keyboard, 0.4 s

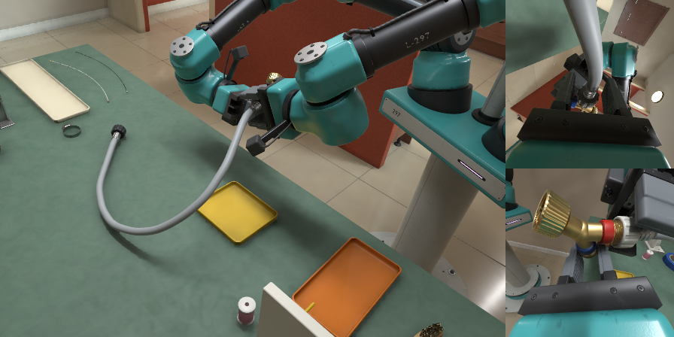R 56 446 700, 79 7 -61, -56 -33 -76, 25. L 30 400 662, -64 38 66, -34 -92 20, 45. Camera 617, 4 64 77, 100 -6 0

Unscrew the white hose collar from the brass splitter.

R> x25 L> a2 r2 i14 e1 j28
